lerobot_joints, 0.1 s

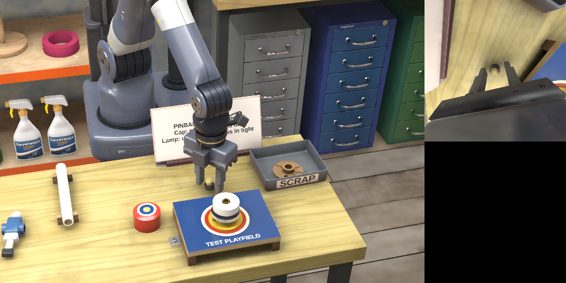R joints -21 30 99 0 51 -112, 431 141 22, -1 0 -100, 73 68 -1, 41. Torso joints 416. Camera 1597 -119 1036, -78 18 -60, 21 98 2
{"j1.pos": -20.6, "j2.pos": 30.1, "j3.pos": 99.2, "j4.pos": 0.2, "j5.pos": 51.1, "j6.pos": -112.4, "grip.pos": 37, "t1.pos": 415.8}

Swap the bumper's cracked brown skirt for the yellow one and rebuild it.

{"j1.pos": -20.7, "j2.pos": 30.1, "j3.pos": 99.3, "j4.pos": 0.1, "j5.pos": 51.0, "j6.pos": -112.4, "grip.pos": 30, "t1.pos": 415.8}
